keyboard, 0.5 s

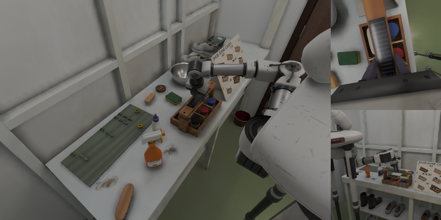R 167 655 758, 21 95 25, 80 -2 -59, 47. Base. Camera 795, -2 70 71, 100 3 0

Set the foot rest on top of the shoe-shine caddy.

> f6 s1 x10
